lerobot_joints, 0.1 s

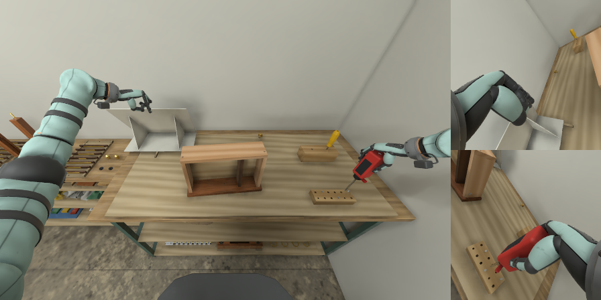R joints 13 79 -3 86 115 -74 -1, 451 -506 271, -1 4 -100, 94 34 1, 35, tips 16 15 104, 17 63 105, 3 62 104. L joints 63 46 -14 50 115 -88 -18, 644 300 376, 17 -30 -94, -67 66 -33, 0, tips 18 -37 68, 15 -40 105, 5 -37 63. Torso joints 386. Base. Head 0 42. Camera 86 -2 683, 73 0 -68, 0 -100 0
{"right_j1.pos": 12.8, "right_j2.pos": 78.8, "right_j3.pos": -3.1, "right_j4.pos": 86.2, "right_j5.pos": 114.8, "right_j6.pos": -74.2, "right_j7.pos": -0.7, "right_grip.pos": 43, "right_thumb_x.pos": 16.3, "right_thumb_y.pos": 14.9, "right_thumb_z.pos": 104.3, "right_index_x.pos": 17.0, "right_index_y.pos": 62.9, "right_index_z.pos": 105.2, "right_middle_x.pos": 3.1, "right_middle_y.pos": 61.8, "right_middle_z.pos": 104.4, "left_j1.pos": 63.0, "left_j2.pos": 45.7, "left_j3.pos": -14.1, "left_j4.pos": 49.7, "left_j5.pos": 114.7, "left_j6.pos": -88.0, "left_j7.pos": -17.6, "left_grip.pos": 0, "left_thumb_x.pos": 18.0, "left_thumb_y.pos": -37.3, "left_thumb_z.pos": 67.5, "left_index_x.pos": 14.8, "left_index_y.pos": -40.2, "left_index_z.pos": 104.7, "left_middle_x.pos": 4.9, "left_middle_y.pos": -36.9, "left_middle_z.pos": 62.6, "t1.pos": 385.9, "forward.pos": 0.0, "left.pos": 0.0, "turn_left.pos": 0.0, "pan.pos": -0.1, "tilt.pos": 42.0}

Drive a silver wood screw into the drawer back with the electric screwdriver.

{"right_j1.pos": 12.7, "right_j2.pos": 79.1, "right_j3.pos": -3.1, "right_j4.pos": 86.6, "right_j5.pos": 114.5, "right_j6.pos": -74.2, "right_j7.pos": -0.4, "right_grip.pos": 25, "right_thumb_x.pos": 19.6, "right_thumb_y.pos": 61.2, "right_thumb_z.pos": 81.0, "right_index_x.pos": 16.8, "right_index_y.pos": 35.2, "right_index_z.pos": 95.4, "right_middle_x.pos": 4.0, "right_middle_y.pos": 43.6, "right_middle_z.pos": 97.5, "left_j1.pos": 62.9, "left_j2.pos": 45.7, "left_j3.pos": -14.1, "left_j4.pos": 49.8, "left_j5.pos": 114.7, "left_j6.pos": -88.0, "left_j7.pos": -17.6, "left_grip.pos": 0, "left_thumb_x.pos": 18.3, "left_thumb_y.pos": -37.3, "left_thumb_z.pos": 67.2, "left_index_x.pos": 14.8, "left_index_y.pos": -40.0, "left_index_z.pos": 104.8, "left_middle_x.pos": 4.7, "left_middle_y.pos": -36.6, "left_middle_z.pos": 62.8, "t1.pos": 386.0, "forward.pos": -0.1, "left.pos": 0.1, "turn_left.pos": 0.0, "pan.pos": -0.1, "tilt.pos": 42.0}
